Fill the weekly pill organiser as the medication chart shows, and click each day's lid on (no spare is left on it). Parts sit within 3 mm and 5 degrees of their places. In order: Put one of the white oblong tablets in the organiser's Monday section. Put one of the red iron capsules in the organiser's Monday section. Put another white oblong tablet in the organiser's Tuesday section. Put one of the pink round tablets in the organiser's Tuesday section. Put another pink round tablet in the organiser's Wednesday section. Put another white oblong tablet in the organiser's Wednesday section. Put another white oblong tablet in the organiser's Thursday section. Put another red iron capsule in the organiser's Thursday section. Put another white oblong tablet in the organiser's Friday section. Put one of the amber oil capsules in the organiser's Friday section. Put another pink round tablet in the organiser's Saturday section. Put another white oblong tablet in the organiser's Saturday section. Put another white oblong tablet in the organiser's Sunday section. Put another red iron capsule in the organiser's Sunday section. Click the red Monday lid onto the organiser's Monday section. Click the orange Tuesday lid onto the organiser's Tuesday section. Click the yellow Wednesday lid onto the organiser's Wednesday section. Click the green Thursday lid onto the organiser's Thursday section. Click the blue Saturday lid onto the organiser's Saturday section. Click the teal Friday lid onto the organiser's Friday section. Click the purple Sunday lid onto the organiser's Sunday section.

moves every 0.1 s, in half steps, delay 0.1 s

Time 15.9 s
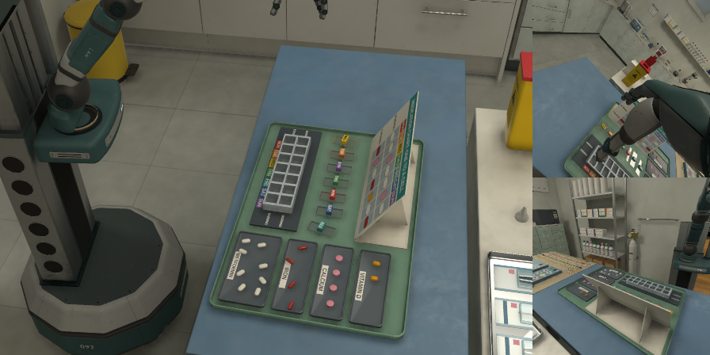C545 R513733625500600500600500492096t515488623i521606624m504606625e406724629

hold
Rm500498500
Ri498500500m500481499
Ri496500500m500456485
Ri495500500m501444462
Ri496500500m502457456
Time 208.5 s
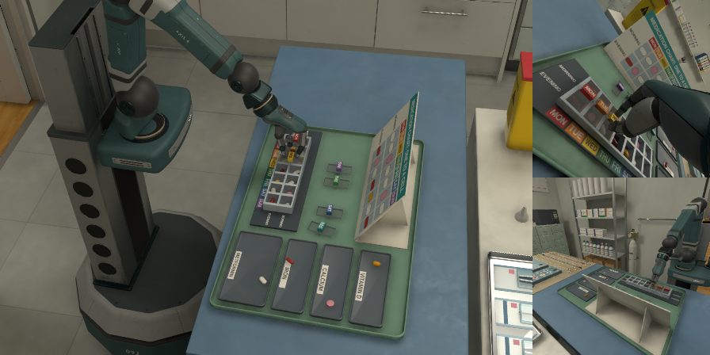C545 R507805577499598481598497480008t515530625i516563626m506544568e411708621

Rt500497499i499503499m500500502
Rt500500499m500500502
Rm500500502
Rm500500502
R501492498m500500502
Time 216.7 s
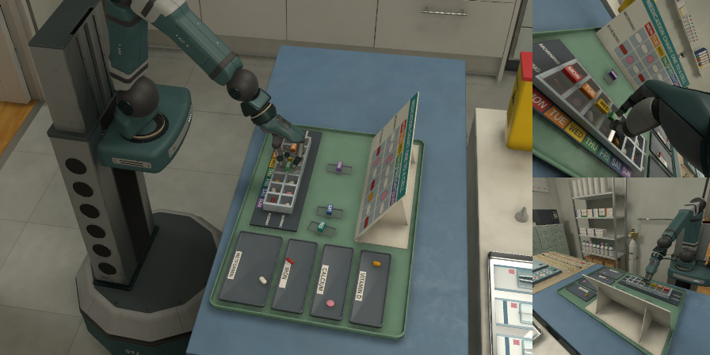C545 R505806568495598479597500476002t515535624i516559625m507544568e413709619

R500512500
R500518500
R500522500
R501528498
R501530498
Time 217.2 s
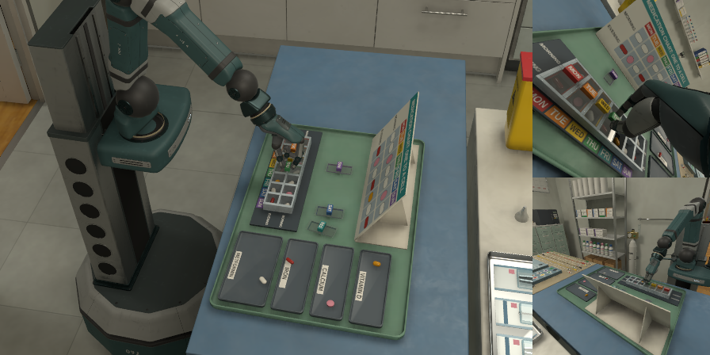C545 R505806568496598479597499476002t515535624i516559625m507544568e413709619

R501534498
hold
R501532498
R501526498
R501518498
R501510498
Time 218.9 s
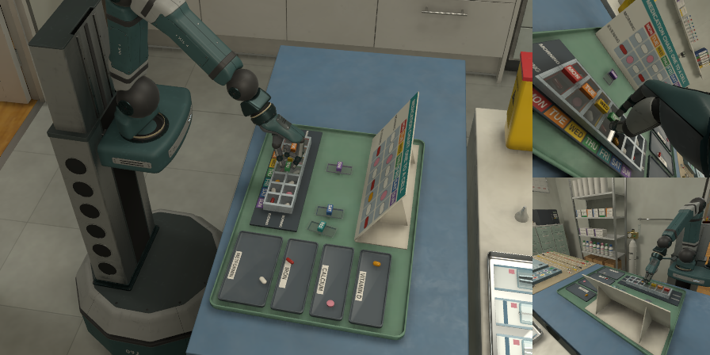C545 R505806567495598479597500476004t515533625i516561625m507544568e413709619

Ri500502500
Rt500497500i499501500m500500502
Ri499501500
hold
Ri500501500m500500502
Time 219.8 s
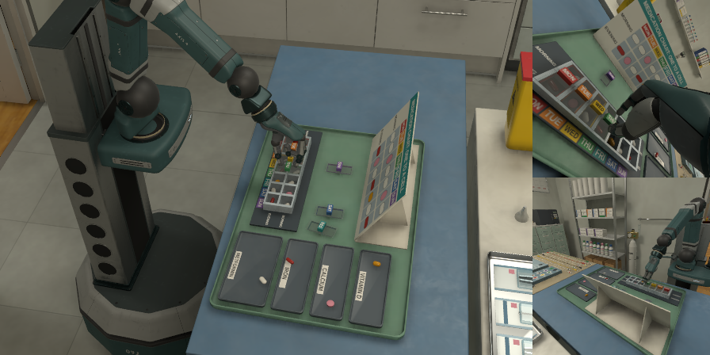C545 R506803566495598479597500476011t515528625i515565625m507544572e412709619

R536494452496500502500
R544506440494500500500
R548512436494500500500m500500501
R548514436494500500500
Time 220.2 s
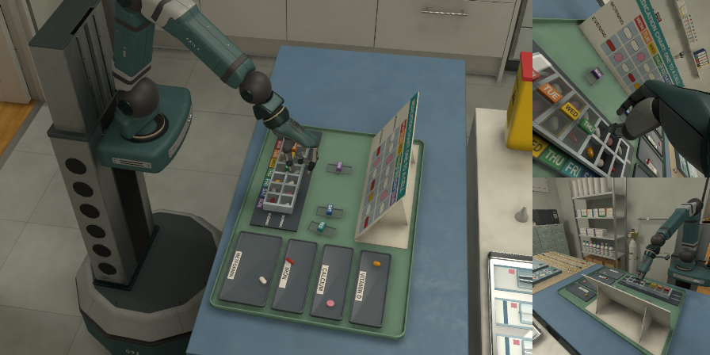C545 R514802556494597476597500476011t515528625i515565625m506543573e419710614

R545512439494500500500
R540510445494500500500
R534510452
R530510460494498500500
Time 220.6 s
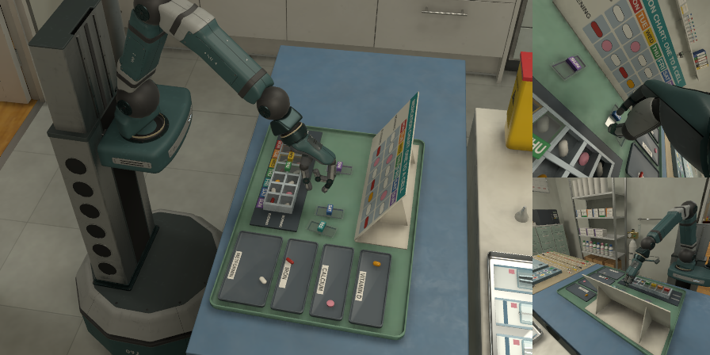C545 R523804544493596473597500477011t515528625i515565625m506543574e431714606

R525508466
R521506470
R514504481
hold
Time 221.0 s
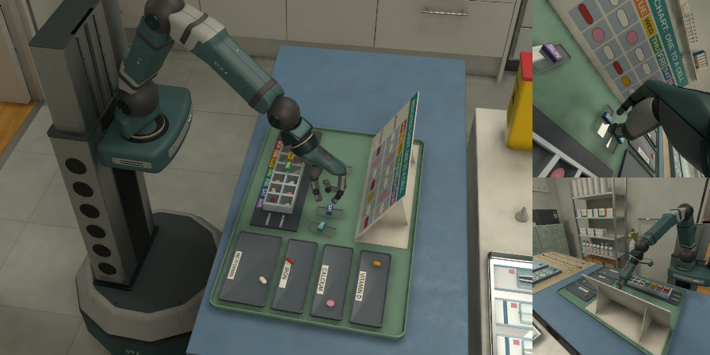C545 R528806537493595471597500477011t515528625i515565625m506543574e437717601

hold
R498498499
hold
R500500500500500500500
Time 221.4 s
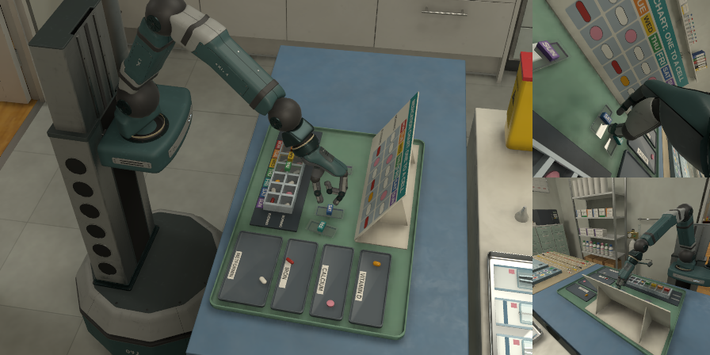C545 R528806536493595471597500477011t515528625i515565625m506543574e438718601

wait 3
R504510498499498502500
R507520498497498500500
R508526497497498500500
R504524498
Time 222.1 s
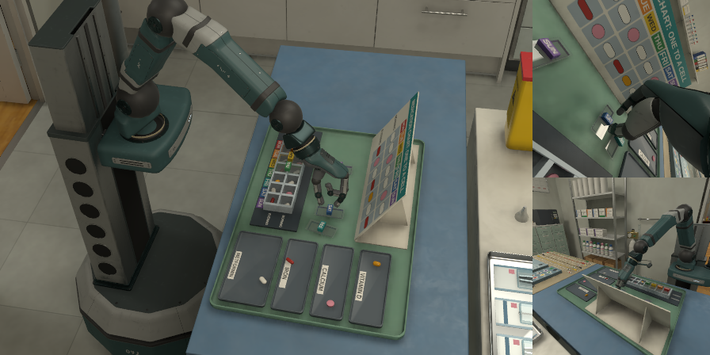C545 R529808536493595470598500478011t515528625i515565625m506543574e439718600

R503520500
R503516500
hold
R500502500
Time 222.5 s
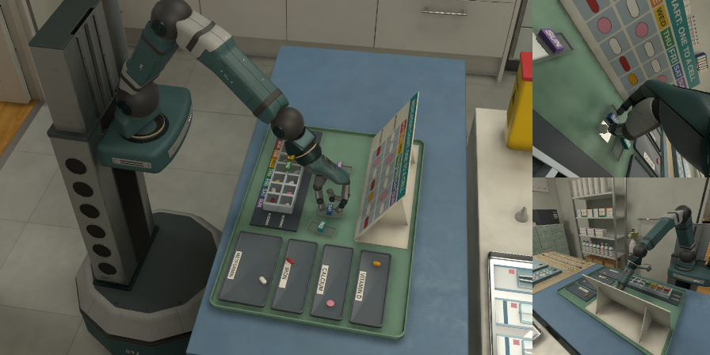C545 R530813536493595470598500479011t515528625i515565625m506543574e441720599

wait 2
Rt500506499i500496500
hold
Rt500506500i500496500
Rt500499500i500495500
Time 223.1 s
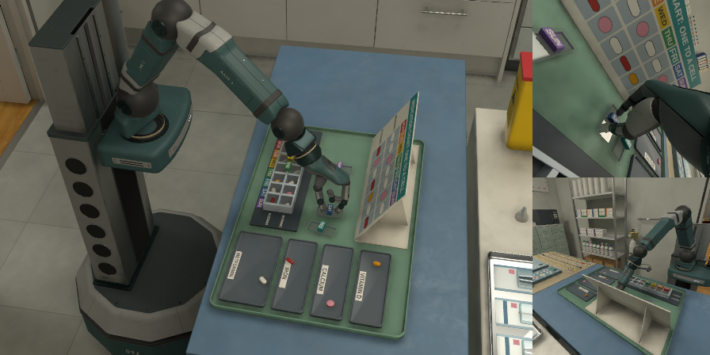C545 R530813536493595470598500479007t515531624i515563625m506543574e441720598

hold
Ri501495500
Ri501494500
Ri501494500
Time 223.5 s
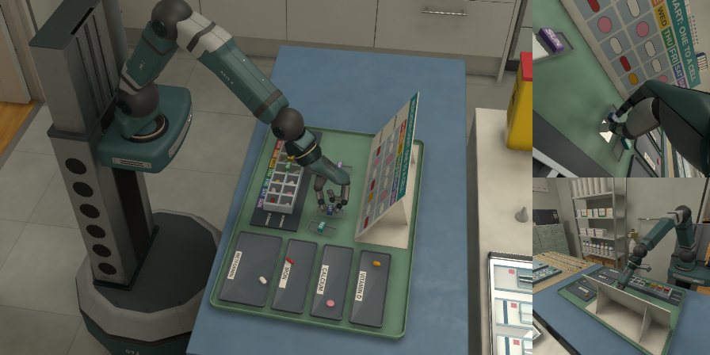C545 R530813536494595469598500479006t515531624i516559626m506543574e441720599

Ri501493499
Rt501502500i501496499
Rt501505499i501495498m500500498
Rt501506499i501497499m500500497
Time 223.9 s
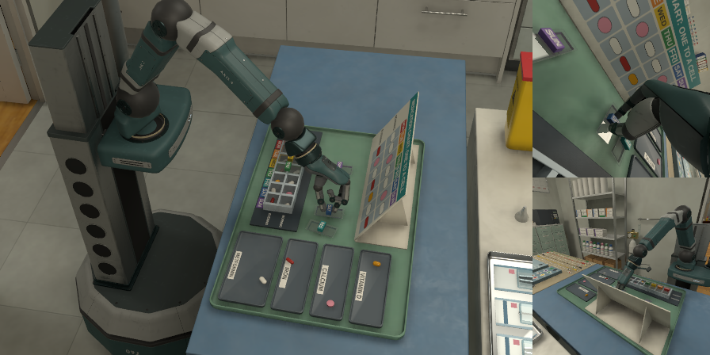C545 R530813536494595469598500479005t515530625i516555626m506543574e441720599

R500498500t501506499i501496499
R500492500m500500497
R500486500i500495498m500500497
R500480500
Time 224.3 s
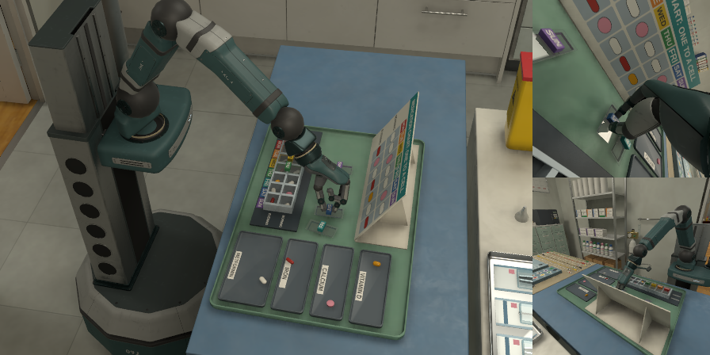C545 R530812536493595470598500479003t515531624i517556626m506544571e441719599

R500476500
R500474500
R500478500
R500488500
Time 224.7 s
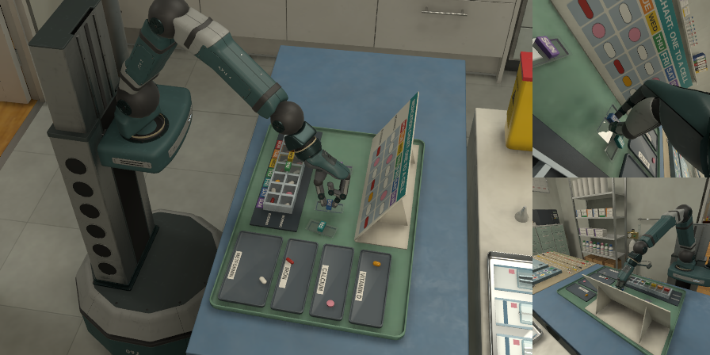C545 R530807536493595469598500479003t515531625i516555626m506544569e439718600

hold
hold
R483494507
R464490517
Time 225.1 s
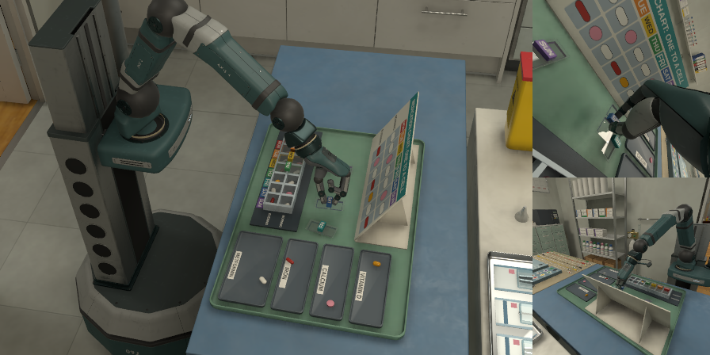C545 R530806536493595470598500479003t515531625i516555626m506544569e438718600

R449486525499500502500
R441484531500500503500
R434482533
R431482533500502503500
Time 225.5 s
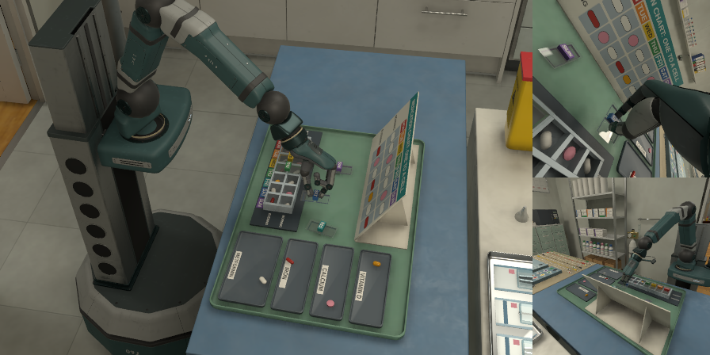C545 R520803541493595469598500479003t515531625i516555626m506544569e430714605

R437484530
R445486527
R453494523
R463504518500502500500
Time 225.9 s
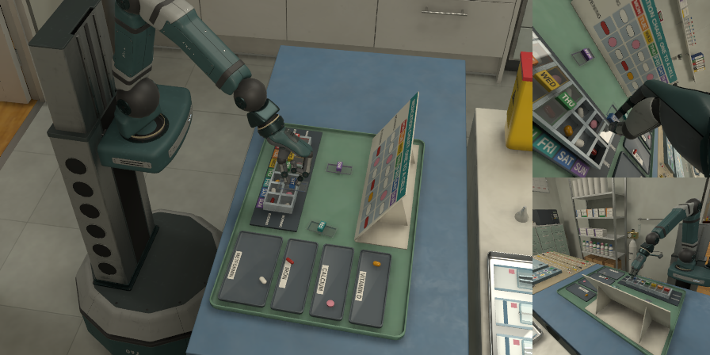C545 R506800548492595469597501478003t515531625i516555626m506544569e417709615

R478514510
R490518505500500500500
R499514502
R500506500
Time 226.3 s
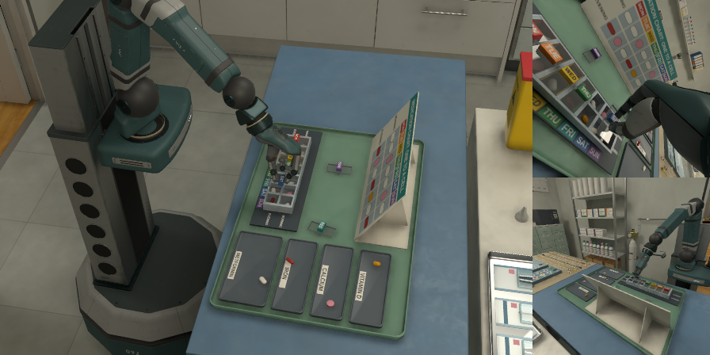C545 R502802550492595469597501477003t515531625i516555626m506544569e415709616

hold
hold
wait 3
R501506498
R503514497
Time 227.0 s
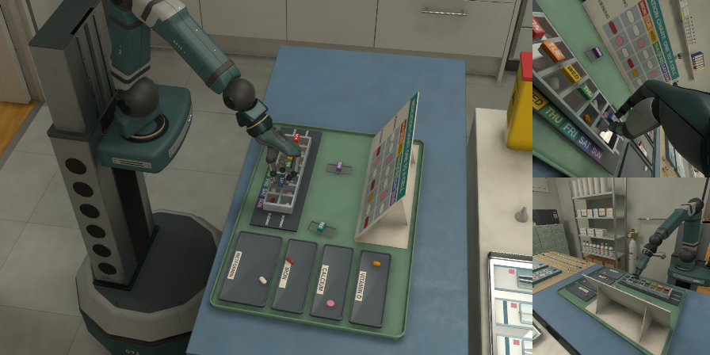C545 R502803550492595469597501477003t515531625i516555626m506544569e415709616

R503516497
R501514498
R500510500
R500508500
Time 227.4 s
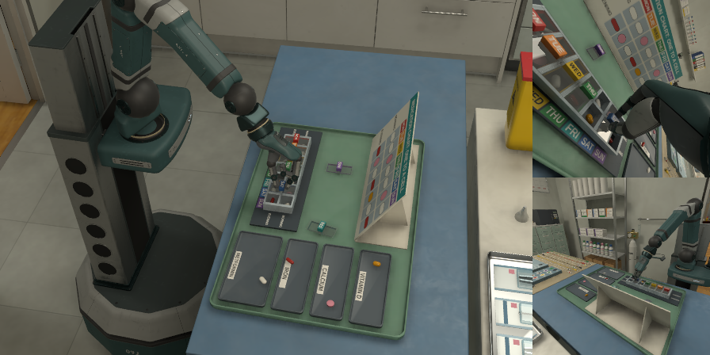C545 R502806550492595469597501477003t515531625i516555626m506544569e417709614

hold
R500506500500500500500
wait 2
R500512500
R500518500
R499524502
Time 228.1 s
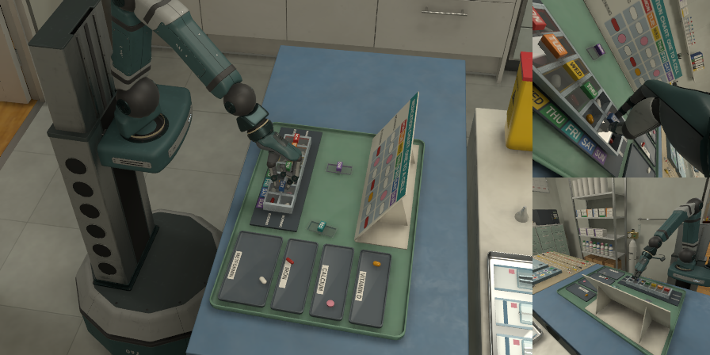C545 R502806550492594468597500477004t515531625i516555625m506544569e417709614

R499528502
R498532499
R500534500
hold
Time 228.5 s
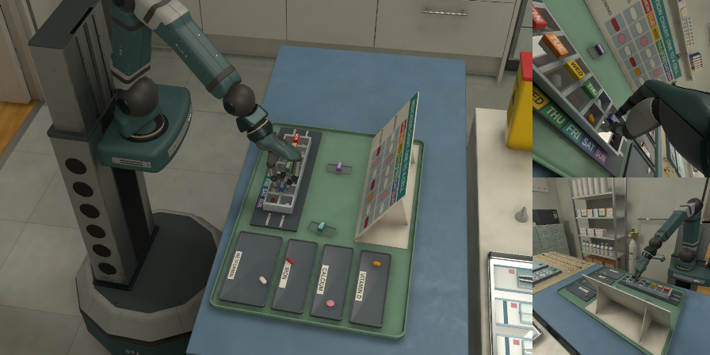C545 R502806550493594468597499477004t515531625i516554625m506544569e417709614

hold
R500526500
R500518500
R499510502
R499504502
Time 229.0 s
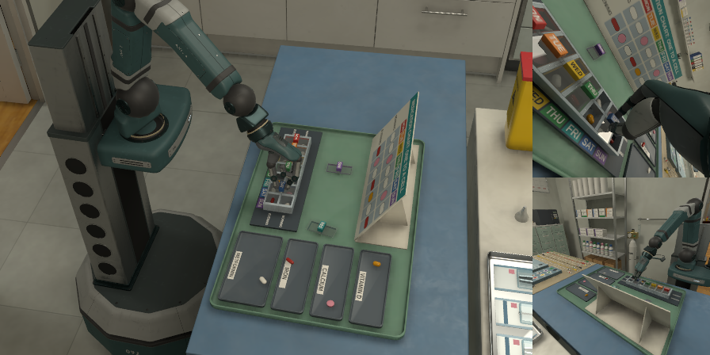C545 R502806550492594468597500477004t515530625i516554625m506544569e417709614

R500500500
R500496500
hold
hold
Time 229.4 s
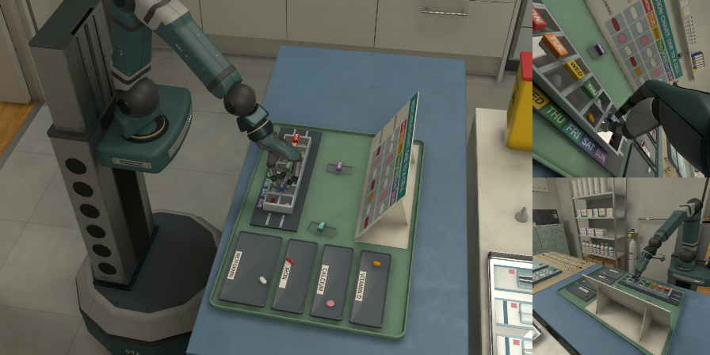C545 R502806550492595468597501477004t515531625i516555626m506544569e417709615

hold
Rt500502499i500497499
Rt500501500i500501500
Rt500498500i500502500
Rt500496500i499504500
Rt500494500i499510500m500500501
Rt500496500i499509500m500500502
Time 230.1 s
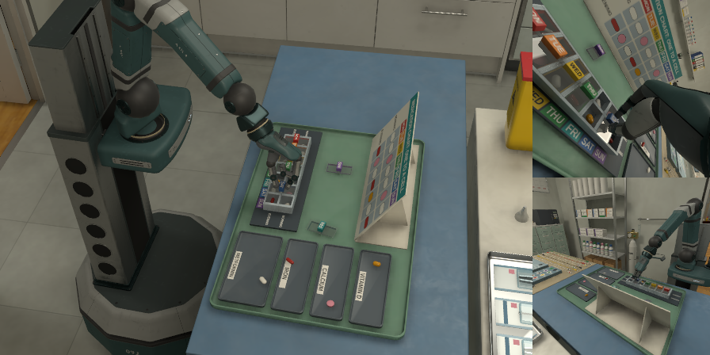C545 R502806550492595468597501477007t515529625i516557625m506544569e417709615

Rt500501500m500499503
Rm500499503
R500492497m500500502
R504476493500502500500m500500502
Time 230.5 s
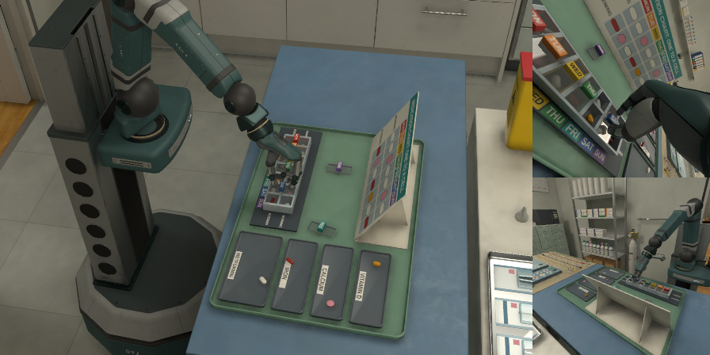C545 R502806550492595468597501477013t515527625i515565625m506543572e417709615

R514472481503504500500m500501502
R530484462504508498500
R542500446505512497500
R548510436508514497500
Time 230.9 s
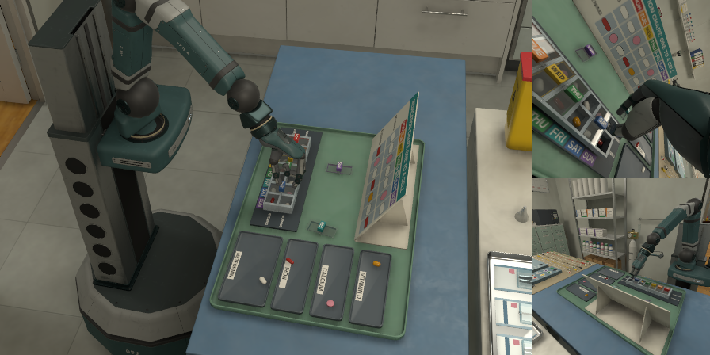C545 R505801546491595470597501474012t515528625i515566626m506543574e419710613

R548514433508514497500
R547514437505514497500
R540512445504512495500
R534510452504510495500
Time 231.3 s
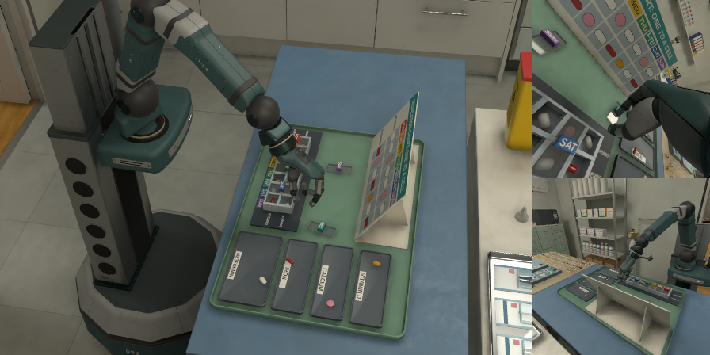C545 R517804531490597477593501463012t515528625i515566626m506544574e433716600

R528510461503508497500
R525508469503506497500
R516504479501504498500
R506502490
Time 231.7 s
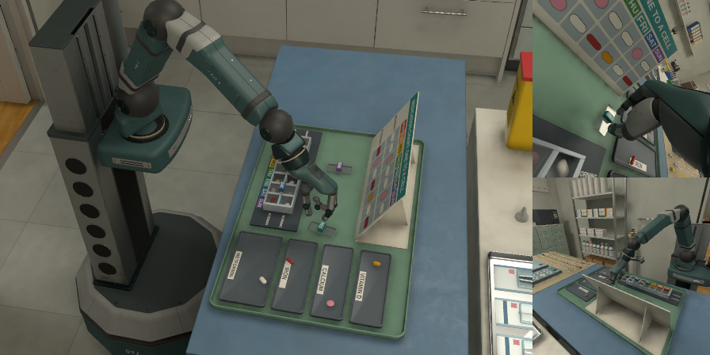C545 R522806523491598480591500458012t515528625i515566626m506544574e438720595

hold
hold
hold
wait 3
R503510500
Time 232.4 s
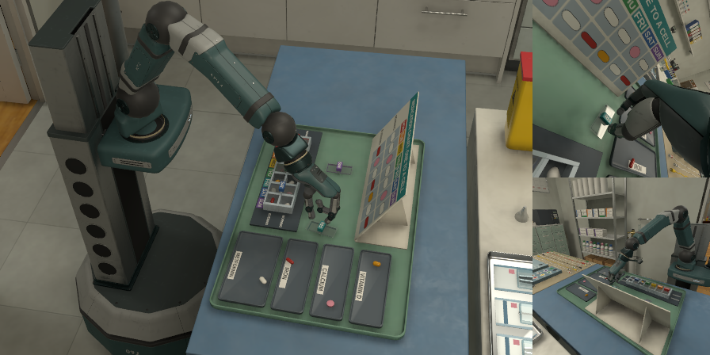C545 R523806523491598480591500458012t515528625i515566626m506544574e438720595

R508520499
R510526498
R507524498500498500500
R503520500
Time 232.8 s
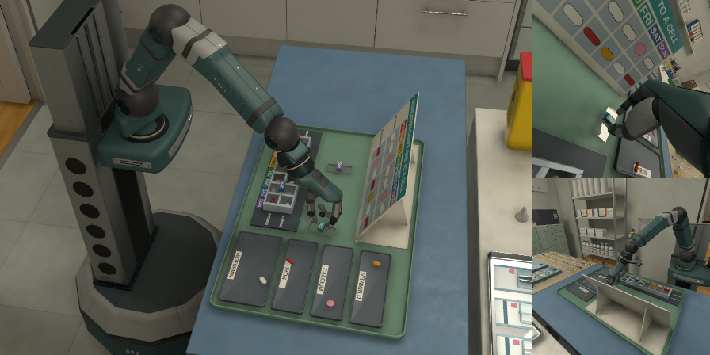C545 R524810522491598481591500458012t515528625i515566626m506544574e440721594

R500516500
R500508500500500500500
R500502500
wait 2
Rt500506500i500495500
hold
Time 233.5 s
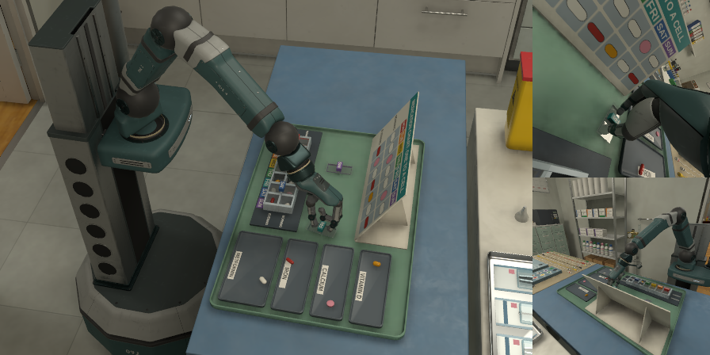C545 R524813522491598480591500459012t515528625i515566626m506544574e441722593

Rt500506500i500494500
Rt501507500i501494500
Rt501507499i501494500
Rt501502499i501494500
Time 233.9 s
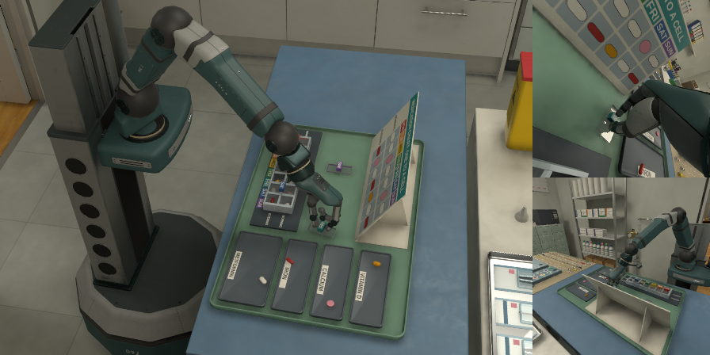C545 R524813522491598480591500459005t515532625i515560626m506544574e441722593

Rt500504499i500497499
Rt501507498i501495498m500500498
R499502502504504498500t500508498m500500497
R500502503508512497500
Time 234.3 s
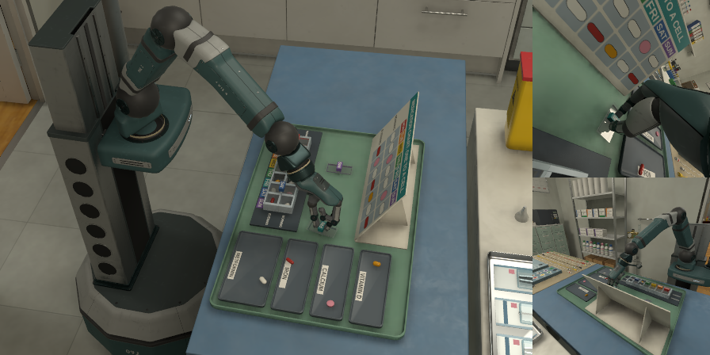C545 R524813522491598480591500458002t515534625i516558626m506544574e441722593

R500502503514518493500m500500497
R500502500516524490500
R498502499519530487500m500500497
R497502497520536486500
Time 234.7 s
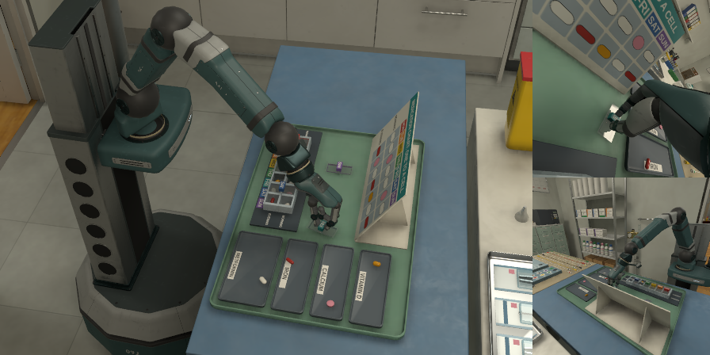C545 R524813523495599491584500445002t514534625i516558626m506544570e441722592

R495502496522538484500
R494502495520540480500t502506499
R494502495520542477500
R493502496518540476500t504505499
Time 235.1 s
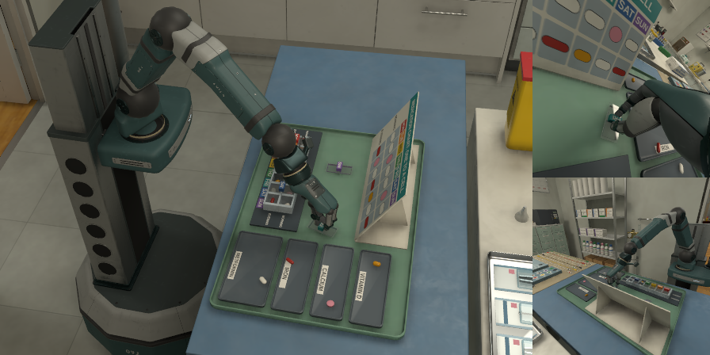C545 R524813523506600505568500426002t513535625i516558626m506544569e440722592

R494504498517540475500
R493504499516538472500
R493506499515538471500
R493506499512534471500
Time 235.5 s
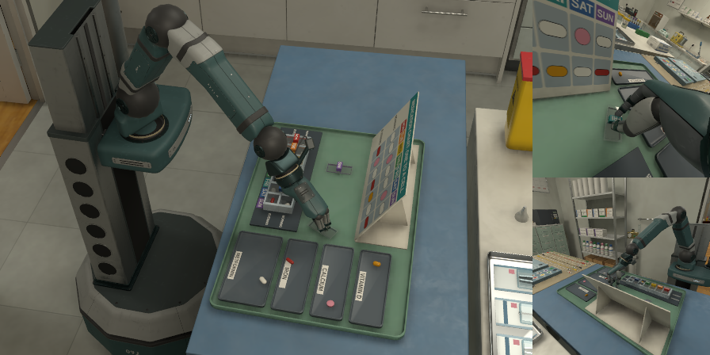C545 R524813523527596513544500410001t512535625i516559626m506544569e438720593

R494508500509530471500
R494508500506526471500
R496508502505522473500
R497508500505518476500
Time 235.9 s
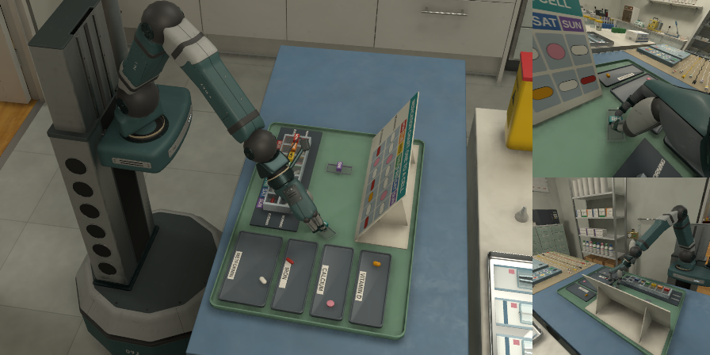C545 R523813523549587511522500403001t513536624i516560626m506544569e436719594

R497508500503516479500
R497508500503512481500
R497506500501508487500
R498506499500504494500
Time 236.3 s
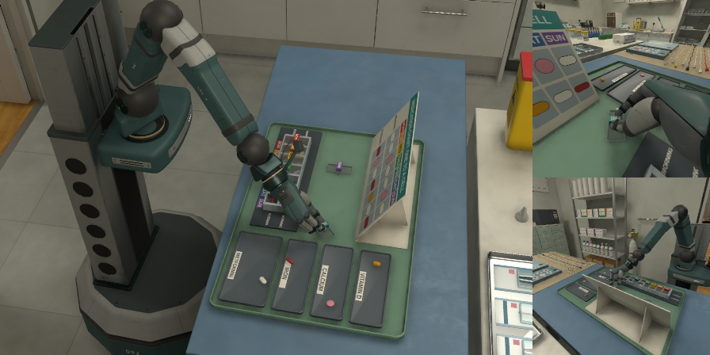C545 R523813523563577507511500401002t514536624i516560626m506544569e435718595

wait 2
Rt501502500i500497499
Rt499500500i500499500
R501504498t500498500i500502500
Rt500495500i500504500
Rt500488500i499510499m500500501
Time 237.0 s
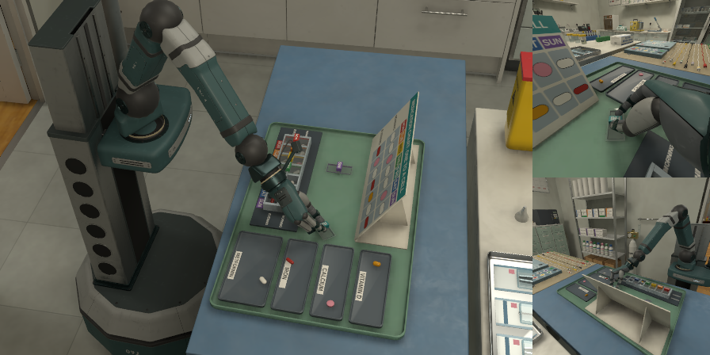C545 R523813523565575506509500400003t515535624i516562626m506544569e435718595

Rt500484500i499512499m500499503
Rt499484499i499508499m500499504
Rt499487499i499505499
Ri499503500m500500502
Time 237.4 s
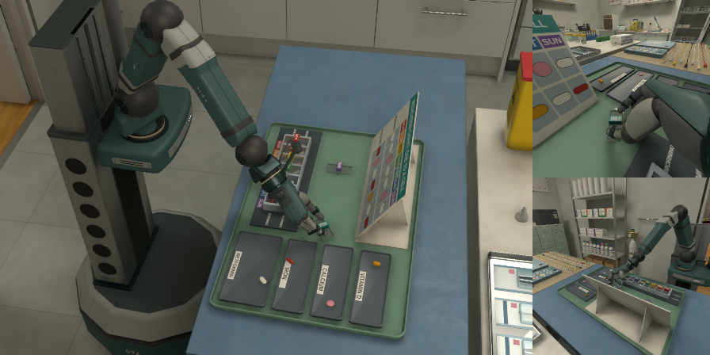C545 R523813523565575506509500400021t516521624i516571625m506543572e435719595

Rt499498500i499502500m500501502
Rt500508500i500497500m500501500
Rt500513500i501493499m500500497
hold
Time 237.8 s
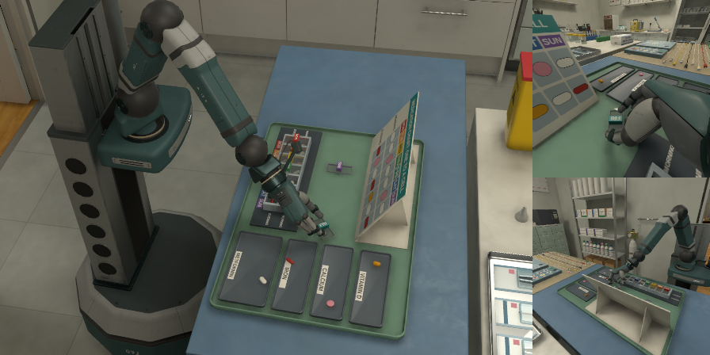C545 R523813523565575506509500400023t516520624i515571625m506544573e435719595

Rm500500497
R500492500499498502500t498496501i499504501m500500502
R500478500496496505500t498494501m500500502
R500474500491490508500
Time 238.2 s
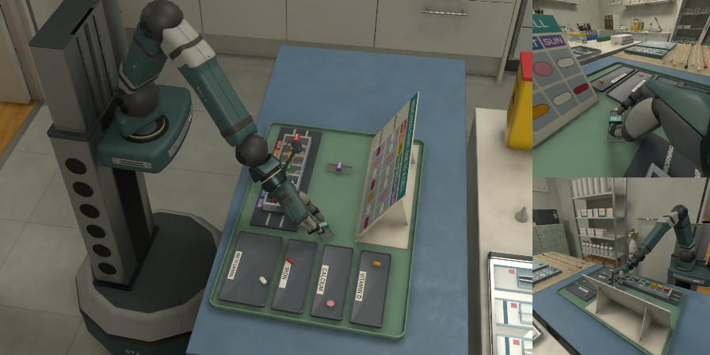C545 R523812523564576506510499401017t515525624i515569625m506543572e434718595

R502480501485484514500t500498500m500500502
R503490503480478520500m500500502
R505494504476474522500
R505496504473470525500
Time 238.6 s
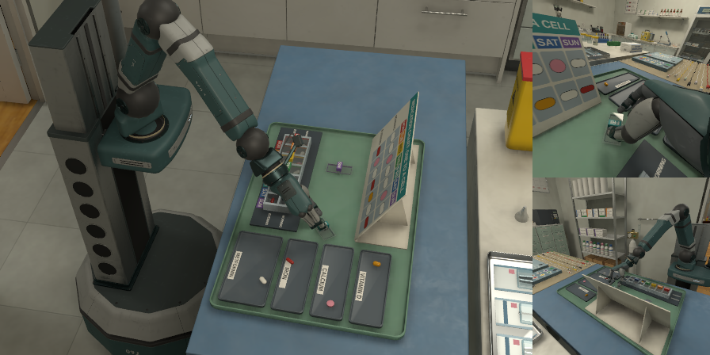C545 R523809523555583504523490403019t515523624i515571625m506543573e433717596

R503496505471468528500
R503496505469466529500
R505496507468466528500
R505496507468466528500
